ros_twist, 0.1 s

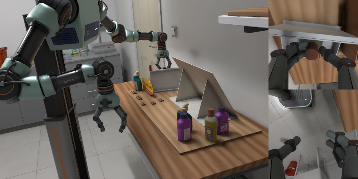R 234 -299 215, 0 0 -100, 100 0 0, 57, tips 0 -37 145, 12 36 146, -12 36 146. L 423 639 171, 2 2 -100, -97 -22 -3, 25, tips 0 21 146, 12 -20 147, -12 -22 147. Base. Camera 471 -1135 667, -15 93 -34, 99 12 -10

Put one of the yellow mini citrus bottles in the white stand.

right_twist: {linear: {x: 0.000, y: 0.000, z: 0.000}, angular: {x: 0.00, y: 0.00, z: 0.00}}
right_gripper: {position: 0.057}
right_thumb: {thumb_x: 0.000, thumb_y: 0.000, thumb_z: 0.000}
right_index: {index_x: 0.000, index_y: 0.000, index_z: 0.000}
right_middle: {middle_x: 0.000, middle_y: 0.000, middle_z: 0.000}
left_twist: {linear: {x: 0.000, y: 0.000, z: 0.000}, angular: {x: 0.00, y: 0.00, z: 0.00}}
left_gripper: {position: 0.049}
left_thumb: {thumb_x: 0.000, thumb_y: 0.068, thumb_z: -0.001}
left_index: {index_x: 0.000, index_y: -0.082, index_z: 0.000}
left_middle: {middle_x: 0.000, middle_y: -0.103, middle_z: 0.000}
cmd_vel: {linear: {x: 0.000, y: 0.000}, angular: {z: 0.00}}
